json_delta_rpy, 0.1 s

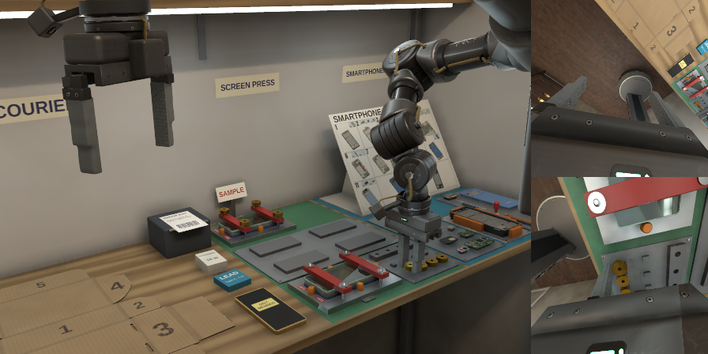R 325 -246 879, 0 0 -100, 87 -49 0, 25. L 516 366 1258, 0 0 -100, 0 -100 0, 110. Base. Camera 133 802 1391, 43 -85 -29, -90 -44 -3

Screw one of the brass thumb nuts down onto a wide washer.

{"right": {"position": {"x": 7.6, "y": 5.4, "z": 13.7}, "rotation": {"roll": 0.0, "pitch": -0.2, "yaw": 2.8}, "grip": 0.17}}
